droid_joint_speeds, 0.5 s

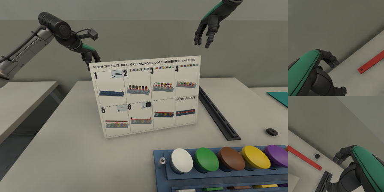R joints 140 45 -116 74 104 -75 23, 615 -281 288, -13 0 -99, 99 3 -13, 56, tips 15 11 125, 24 82 125, 6 82 125, -10 40 66, -21 39 60. L joints 83 45 -52 88 58 -83 29, 638 234 164, -1 0 -100, -100 7 1, 59, tips 15 -10 124, 24 -84 125, 6 -84 125, -10 -40 66, -21 -39 60. Torso joints 210. Base. Head -2 34. Camera 160 -4 412, 72 -3 -69, -4 -100 1

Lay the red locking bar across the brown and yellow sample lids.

[-0.31, 0.11, -0.12, 0.02, -0.22, 0.58, 0.03, 0.41, 0.000, 0.000, 0.000, 0.000, 0.000, 0.000, 0.000, 0.000, 0.000, 0.000, 0.000, 0.000, 0.000, 0.000, 0.000, -0.15, -0.25, -0.19, -0.19, -0.31, 0.23, 0.26, 0.38, 0.000, 0.000, 0.000, 0.000, 0.000, 0.000, 0.000, 0.000, 0.000, 0.000, 0.000, 0.000, 0.000, 0.000, 0.000, 0.000, 0.000, 0.000, 0.000, 0.00, 0.00]
